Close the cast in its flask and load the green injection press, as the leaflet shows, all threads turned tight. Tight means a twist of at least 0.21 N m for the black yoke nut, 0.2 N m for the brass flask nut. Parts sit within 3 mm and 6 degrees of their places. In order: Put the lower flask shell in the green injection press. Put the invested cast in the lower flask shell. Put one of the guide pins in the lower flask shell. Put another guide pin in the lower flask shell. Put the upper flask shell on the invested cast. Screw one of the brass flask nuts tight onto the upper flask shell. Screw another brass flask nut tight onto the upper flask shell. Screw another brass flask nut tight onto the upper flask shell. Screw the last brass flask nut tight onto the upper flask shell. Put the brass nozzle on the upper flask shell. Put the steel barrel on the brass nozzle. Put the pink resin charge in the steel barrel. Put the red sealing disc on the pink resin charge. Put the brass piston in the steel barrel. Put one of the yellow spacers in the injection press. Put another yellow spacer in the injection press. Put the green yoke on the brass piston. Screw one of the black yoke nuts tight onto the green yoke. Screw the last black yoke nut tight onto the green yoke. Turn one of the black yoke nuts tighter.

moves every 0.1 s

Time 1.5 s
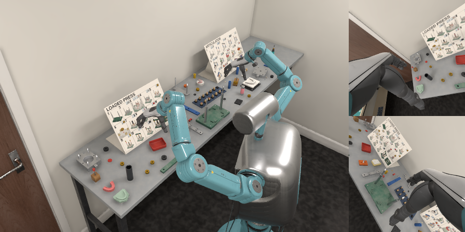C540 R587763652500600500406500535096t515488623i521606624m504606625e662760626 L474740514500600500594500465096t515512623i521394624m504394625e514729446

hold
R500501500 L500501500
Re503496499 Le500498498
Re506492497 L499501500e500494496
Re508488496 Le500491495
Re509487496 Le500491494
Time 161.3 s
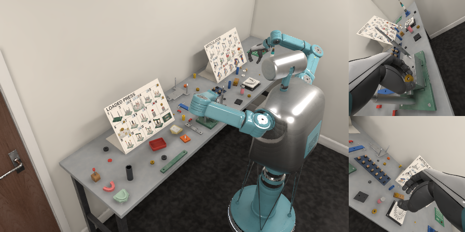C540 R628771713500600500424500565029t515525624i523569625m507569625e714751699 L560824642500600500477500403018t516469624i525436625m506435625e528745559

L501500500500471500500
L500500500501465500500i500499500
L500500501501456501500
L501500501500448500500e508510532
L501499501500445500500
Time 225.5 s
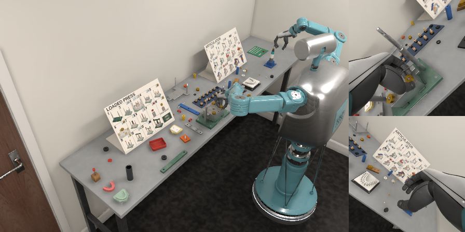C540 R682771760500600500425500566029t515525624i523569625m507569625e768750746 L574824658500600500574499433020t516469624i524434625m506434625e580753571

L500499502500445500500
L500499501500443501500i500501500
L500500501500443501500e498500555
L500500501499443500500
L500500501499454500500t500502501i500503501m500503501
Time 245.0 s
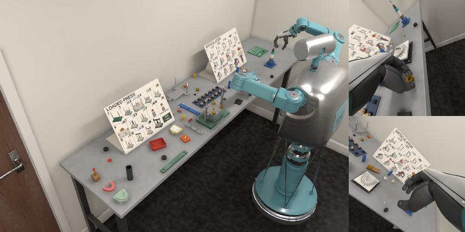C540 R682771760500600500425500566029t515525624i523569625m507569625e768752746 L631834710500600500486500401016t515468624i524437625m506437625e589758631

L495454475499483500500t502488496i499507498m500505498e491469479
L487455472500482500500t502487496i498508498m500506498e490470473
L480458469500482500500t502486496e489473467
L474461468499482500500e490473464
L470465467499482499500t501487496e492476460
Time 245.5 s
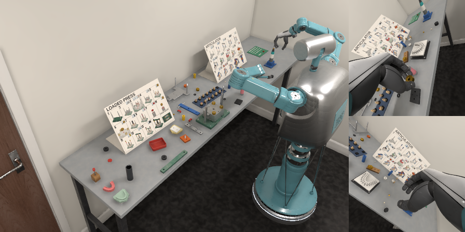C540 R682771760500600500425500566029t515525624i523569625m507569625e768752746 L623812696500600500518500402016t516468624i524437626m506437625e584743616

L467467468499482499500
L464471467499481500500
L461475467499481500500
L459477468500482500500e499492457
L457480468500482500500e501494458
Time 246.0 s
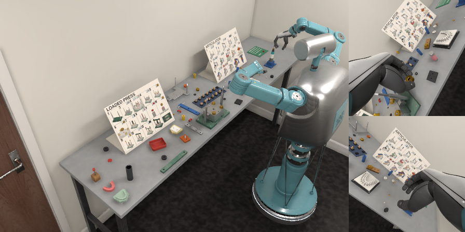C540 R682772760500600500425500566029t515525624i523569625m507569625e768751746 L604797678500600501549500413016t515468624i524438626m506436625e581736593

L456484468499482500500
L454487469499482500500
L453492471499482501500
L452496472499482501500
L451502474500482500500t501489497i499506498m500505498e503508478
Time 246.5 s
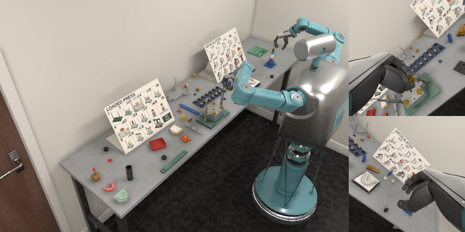C540 R682771760500600500425500566029t515525624i523569625m507569625e768751746 L580791662500600500575500434016t515468624i524438625m506436625e582738574

L450508475500481500500t501490497e502509482
L452517479500481501500e500510490
L454526484500482501500t501489497
L460536491500482500500t501487496i499507498m500506498
L466542497500482500500
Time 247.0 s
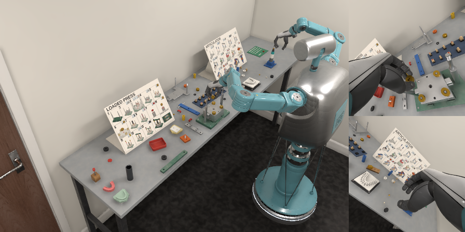C540 R682771760500600500425500566029t515525624i523569625m507569625e768752746 L556801652501600500593499462016t515468624i524438625m506437625e582744569

L476542502499485501500
L485536505500488501500
L493526504500493501500
L498516501t501489497i499506498e498504509
L500507500t501491498i499505499m500505499e500498502
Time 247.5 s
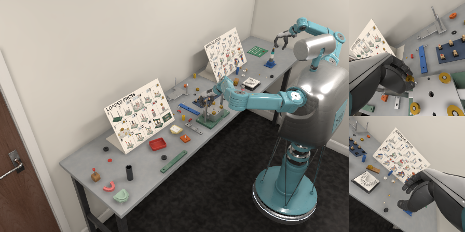C540 R682771760500600500425500566029t515525624i523569625m507569625e768752746 L548818653500600499598500480016t515468624i524438625m506436625e579750577

Le500499501
Lm500505498
hold
hold
hold
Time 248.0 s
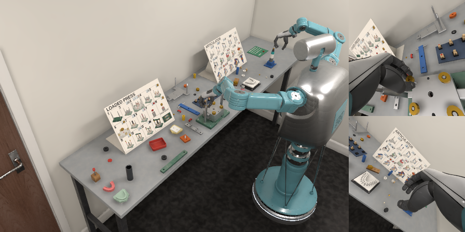C540 R682771760500600500425500566029t515525624i523569625m507569625e768752746 L548818653500600500598500479016t515468625i524438626m506437625e579750578

hold
L500502500
L500503500
L501504500
L501504500
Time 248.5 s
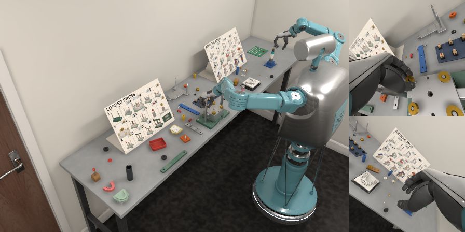C540 R682771760500600500425500566029t515525624i523569625m507569625e768752746 L548819653500600500598500479016t515468625i524438626m506437625e579750578

L500505500
L500505500
L500505500
L500504500
L500504500
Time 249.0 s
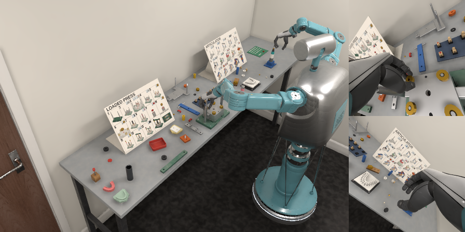C540 R682771760500600500425500566029t515525624i523569625m507569625e768752746 L548822653500600500598500479016t515468625i524438626m506437625e578751578

L500504500
hold
hold
L500501499500514499500t501492498i499504499m500503499
L500500498500529499500t500497500i500501500m500501500
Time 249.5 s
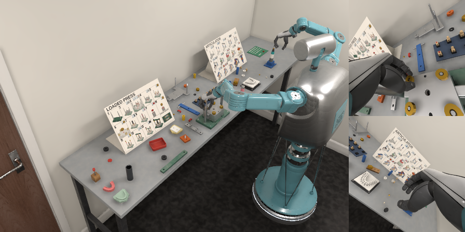C540 R682771760500600500425500566029t515525624i523569625m507569625e768752746 L548823653500600500596500473016t515469625i524438626m506437625e579752576

L500500498500536500500t500501500i500499500m500499500e505502475
Re501496498 L500501499500534500500
L500501499500523500500m500499500
L500500499500508500500t500501500i500500499m500498500
L501501500500483500500t500504500i500497500m500496500e497508508
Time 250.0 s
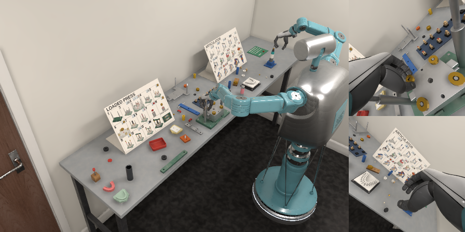C540 R682771760500600500425500566029t515525624i523569625m507569625e768751746 L548823653500600499574499433020t515470625i524435626m506435625e581752568

L501501501500460500500
L500501501500448500500i499498500m500499500
L499499502500446501500m500501500e494496544
Re501499500 L499500501500445501500
L500500501500445501500i500501500e499499551
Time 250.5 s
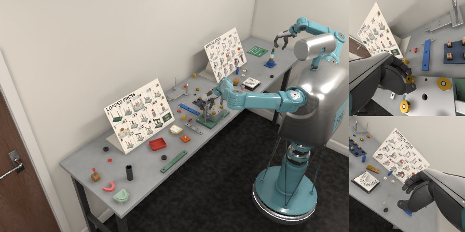C540 R682771760500600500425500566029t515525624i523569625m507569625e768750746 L548823653501600500599499512026t515474625i523432626m506433625e577753586

L500502501499446500500e502500551
L499499502500449500500t500495499i501504499m500502500
L500500500500466500500i500503499m500501500
L500500500499488500500t501486496i499506498m500505498
L500500500499517500500t500499500i500499500m500501500
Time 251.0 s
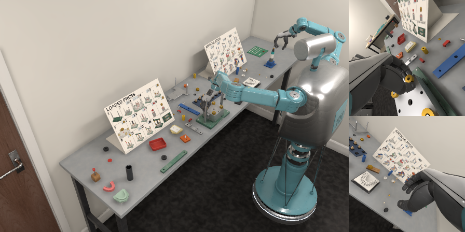C540 R682771760500600500425500566029t515525624i523569625m507569625e768751746 L548824653501600500568499573018t515469624i524436625m506435625e578755603

L500500500500540501500t501492498i500504499m500504499e496492468
L500499499501552500500t501482494i499510497m500508497
L501500499500555500500t502476490i498512496m499512495e499495451
L500500499500555500500t501478491i498510497
L500499498500554500500t500480493e505500453
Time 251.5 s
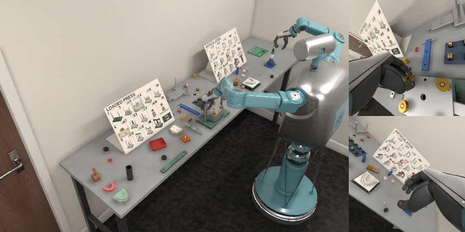C540 R682771760500600500425500566029t515525624i523569625m507569625e768751746 L548824653501600499600499496014t517466623i523438624m505437624e578753582

L500499498500554500500t499481493m500510496
L499500499501551500500t499486495i499507498m501507497
L499499499501535500500t500495498i500502499m500503499
L499499499501513500500t500501500i500499500m500499500
L500500500500483500500t500501500i500499500
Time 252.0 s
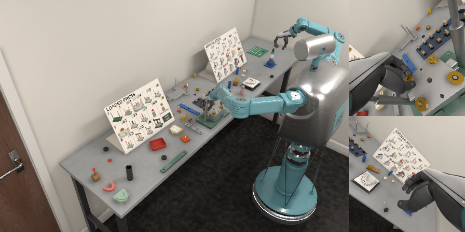C540 R682771760500600500425500566029t515525624i523569625m507569625e768751746 L548824653500600499574500433017t518468623i524436625m505436625e580754568

L500500500500459499500t499501500i500499500m500499500
L500500501500448500500
L499500501500446500500
L499499501500446501500
L500500501500446500500e498502550
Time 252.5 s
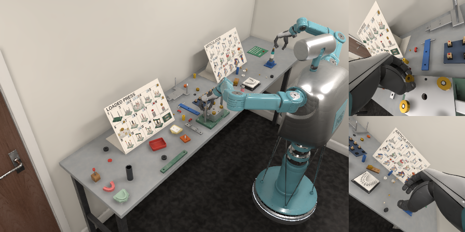C540 R682771760500600500425500566029t515525624i523569625m507569625e768751746 L548823653501600500599499512020t517470624i524435625m505435625e577755585

L500500501499445500500t501498499i500501500e502499552
L500500501499449500500t499502501i500498501m501502501
L500500501500466501500t499496499i500501500m501502499
L500501500500488500500t500483495i499507498m500507497
L500500500500517500500t502471488i498514495m499513494e498495488
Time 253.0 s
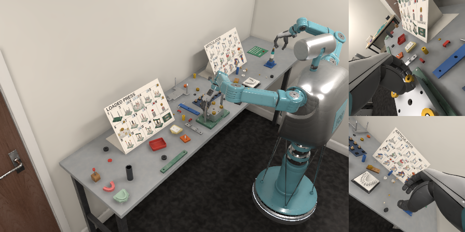C540 R682772760500600500425500566029t515525624i523569625m507569625e768751746 L548824653501600500568499573017t516468623i523436625m506436624e578757603

L500500500500540500500t503472489
L500499498500552500500t502475490e497492456
L500499498500555500500t501477491i499510497
L500499499500555500500t501478492m501510496e503496449
L500499499500555500500t500481493i499508498m501509497
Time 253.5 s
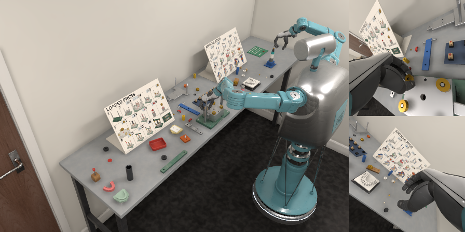C540 R682771760500600500425500566029t515525624i523569625m507569625e768751746 L548824653501600499600499497015t517467623i524437624m505437624e578754582

L500500499500555500500t500483494i499507498m500508497
L499500499501552500500t499488496i499505499m500506498
L499499500501536500500t500496499i500502499m500502499
L500499500501514500500t500501500i500500499m500500499
L500500500500485500500t500501500i500499500m500499500e498495507
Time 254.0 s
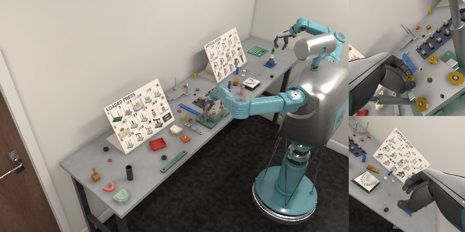C540 R682771760500600500425500566029t515525624i523569625m507569625e768750746 L548824653500600499574499433017t517468624i524436624m506436625e580755568

L501500501500462500500t500501500i500498500m500498500
L500499501500450500500
L500499501500446501500e493498544
L500500501500445501500
L499500502500446500500i500501500m500501500e498501550
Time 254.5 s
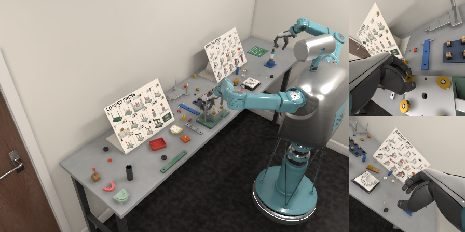C540 R682771760500600500425500566029t515525624i523569625m507569625e768752746 L548824653500600500599500511021t517470624i524434624m506434625e577754585

L499500501500446500500t500500499i500502500
L500500500499448500500t498502500i500499501
L501500501499464500500i500502501m500503501
Lt499501501i500498501m500499501
L500500500500514500500t500493499i499503499m500503499e499495490
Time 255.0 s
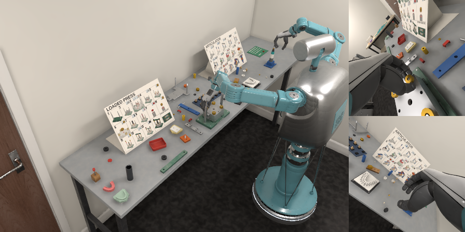C540 R682771760500600500425500566029t515525624i523569625m507569625e768752746 L548823653501600500568500573022t515472624i524435626m506436626e578757603

L500500499500539500500t502482494i499507497m500508496
L500500499500552500500t502475491i498512496m499512495e497491456
L500500499501554500500t502481493i499509497m500508496
L500499499501554500500t501481493e502498451
L500499499500555500500t501482493m500507497
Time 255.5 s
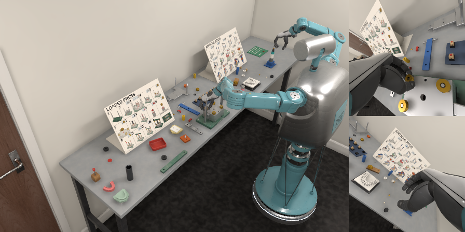C540 R682771760500600500425500566029t515525624i523569625m507569625e768751746 L548824653501600500600499498015t517467623i524436624m506438624e578754582

L500499499500555500500t500483494e507502457
L500499499501552500500t500486495i499507498m500506498
L499499500501536500500t500495498i499503499m500502499
Lt500501500i500499500m501500500
L500499500500487500500t500501500m500499500
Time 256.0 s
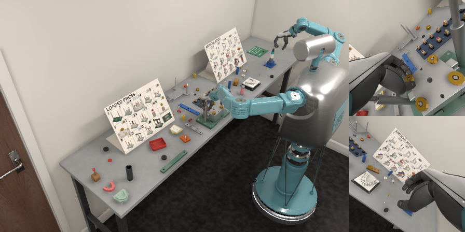C540 R682771760500600500425500566029t515525624i523569625m507569625e768751746 L548824653500600499574500433017t517468623i524436625m506437624e580755567

L501500501500463500500t499501500i500499500m500499500e495496521
L501500501500450500500
L500500501500446500500e493496544
L499501501500445500500t500499500i500501500
L499500501499445500500m500501499e498500551
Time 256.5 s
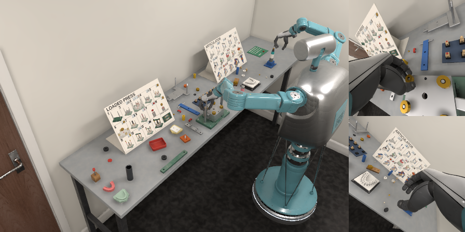C540 R682772760500600500425500566029t515525624i523569625m507569625e768751746 L548824653501600500600499508019t516470623i524435625m506436624e577754585

L500500501499445500500
L500499501499447501500
L501501500499463500500t501498499
Lt501498499
L500500499500497500500
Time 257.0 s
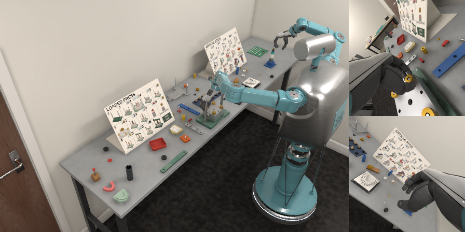C540 R682772760500600500425500566029t515525624i523569625m507569625e768751746 L548824653501600500569499572019t516469623i524435625m506435624e578757602

hold
L500500500
Lt499504501i499498500m501502501
L500500501499498501500t499493499i499503500m500502500
L500500501499505501500t501478493i498511497m500509497e500496500
L500500501500526500500t502471489i498515496m499512495
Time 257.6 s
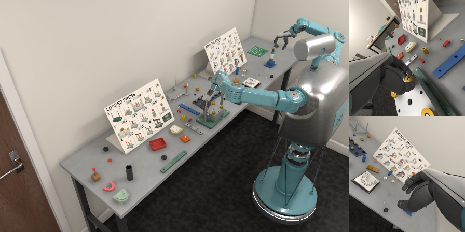C540 R682771760500600500425500566029t515525624i523569625m507569625e768751746 L548824654500600499570501571016t516467623i524436625m506437624e578756603

L500500500500545500500t502482493i499510497m500509496
L499500499500553500500t502480493i498511497m500511496e498491454
L499500499500554500500
L500500499500554500500
L500500499501555500500t501483494i499508497m500507497
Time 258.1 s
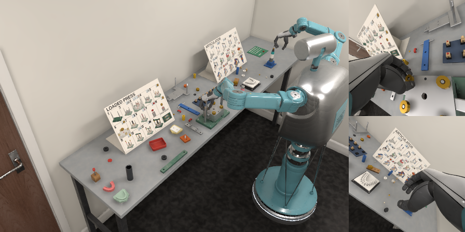C540 R682771760500600500425500566029t515525624i523569625m507569625e768751746 L548824653499600499599501490014t516467623i524437625m506438624e578754581

L500500500501555499500t500487496i499507498m500506498e508501456
L499500500500547500500t500492498i499504499m500503499
L499499500500528500500t500499500i499501500m500501500
L500500501500504500500t500500499i500499500m500499500
L500501501500475500500t500501500i500499500m500499500e496507512
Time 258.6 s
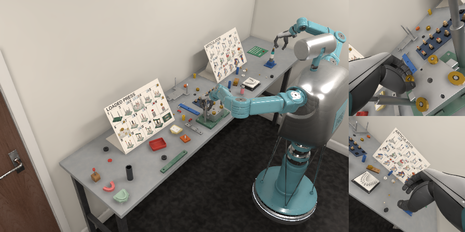C540 R682771760500600500425500566029t515525624i523569625m507569625e768751746 L548823653500600500575500434017t516469624i524436625m506437625e580754568

L501500501500455500500t500501500i500498500m500498500
L500500501500446500500i500498500
L500499501500445501500m500499500e493498547
L500500501500445501500i500500499
L499499501499445501500i500501500e500498552
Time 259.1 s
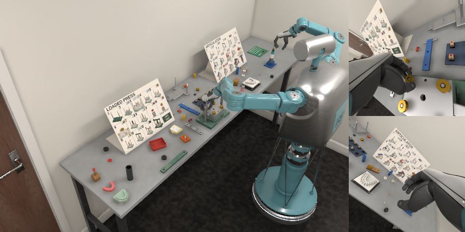C540 R682771760500600500425500566029t515525624i523569625m507569625e768752746 L548824653500600500598500518021t516470624i524434625m506434625e577756587

L499499501499445500500
L500499501499453500500t499501500i500502500m500503500e505502543
L501501501499471500500t500496499i500501499m500502499
L500500500500496501500t501486496i499505498m500506497
L501500500500525501500t502477492i498509497m500511495
